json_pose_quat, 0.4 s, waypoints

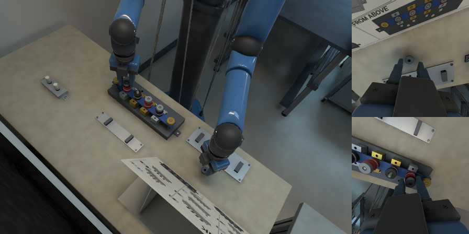R 305 -123 911, 0 0 -100, 31 -95 0, 31. L 444 276 839, 0 0 -100, -70 -72 0, 39. Base. Camera 787 203 1588, -53 -12 -84, -41 90 13
{"right": {"position": [0.305, -0.123, 0.911], "rotation": [0.001, -0.988, -0.154, -0.002], "gripper": 0.031}, "left": {"position": [0.444, 0.276, 0.839], "rotation": [0.000, -0.927, 0.376, -0.002], "gripper": 0.039}, "base": [0.000, 0.000, 0.000]}

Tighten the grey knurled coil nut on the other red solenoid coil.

{"right": {"position": [0.306, -0.123, 0.911], "rotation": [-0.003, -0.803, -0.596, -0.001]}}
